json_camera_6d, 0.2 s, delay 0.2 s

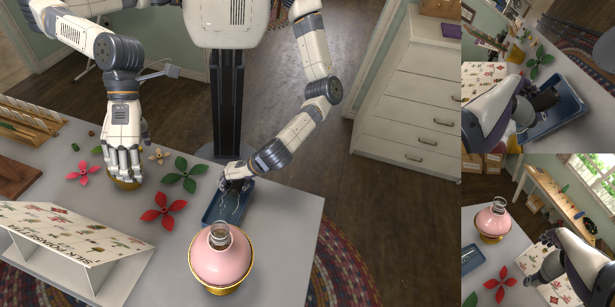R -197 12 602, 2 64 77, -1 77 -64, 89, tips 15 -5 124, 21 99 125, 4 98 125, -12 99 122, -28 99 105. L 15 111 895, -9 77 64, 92 31 -24, 35, tips 15 -21 124, 21 -70 126, 4 -71 125, -12 -72 122, -28 -69 109. Base. Camera 829, 1 -64 -77
{"right": {"position": [-0.197, 0.012, 0.602], "rotation": [1.000, -0.003, -0.020, -0.011, 0.768, -0.641], "gripper": 0.089, "thumb": [0.015, -0.005, 0.124], "index": [0.021, 0.099, 0.125], "middle": [0.004, 0.098, 0.125], "ring": [-0.012, 0.099, 0.122], "little": [-0.028, 0.099, 0.105]}, "left": {"position": [0.015, 0.111, 0.895], "rotation": [0.378, -0.566, 0.732, 0.921, 0.305, -0.240], "gripper": 0.035, "thumb": [0.015, -0.021, 0.124], "index": [0.021, -0.070, 0.126], "middle": [0.004, -0.071, 0.125], "ring": [-0.012, -0.072, 0.122], "little": [-0.028, -0.069, 0.109]}, "base": [0.000, 0.000, 0.000]}

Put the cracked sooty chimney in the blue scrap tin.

{"right": {"position": [-0.197, 0.012, 0.602], "rotation": [1.000, -0.003, -0.020, -0.011, 0.768, -0.641], "gripper": 0.089, "thumb": [0.015, -0.005, 0.124], "index": [0.021, 0.099, 0.126], "middle": [0.004, 0.099, 0.125], "ring": [-0.012, 0.099, 0.122], "little": [-0.028, 0.100, 0.105]}, "left": {"position": [0.015, 0.133, 0.920], "rotation": [0.378, -0.564, 0.734, 0.922, 0.305, -0.240], "gripper": 0.020, "thumb": [0.016, -0.051, 0.115], "index": [0.021, -0.054, 0.121], "middle": [0.004, -0.062, 0.123], "ring": [-0.013, -0.067, 0.120], "little": [-0.027, -0.068, 0.109]}, "base": [0.000, 0.000, 0.000]}
